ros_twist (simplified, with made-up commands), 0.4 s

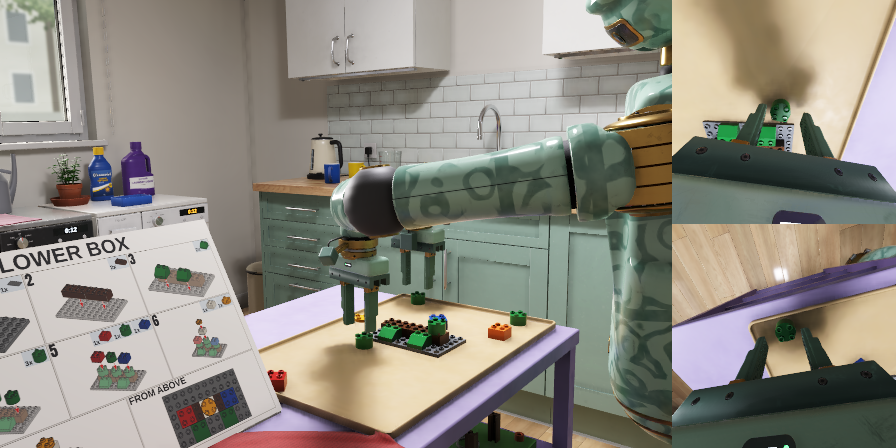R 595 -229 54, 1 1 -100, -99 14 -1, 47. L 562 70 53, 0 1 -100, 95 -31 0, 48. Base. Camera -2 983 401, 55 -82 -16, -83 -55 -3

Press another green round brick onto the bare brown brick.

right_twist: {linear: {x: 0.000, y: 0.000, z: 0.000}, angular: {x: 0.00, y: 0.00, z: 0.00}}
right_gripper: {position: 0.047}
left_twist: {linear: {x: -0.011, y: -0.012, z: -0.023}, angular: {x: 0.01, y: -0.01, z: 0.12}}
left_gripper: {position: 0.048}
cmd_vel: {linear: {x: 0.000, y: 0.000}, angular: {z: 0.000}}
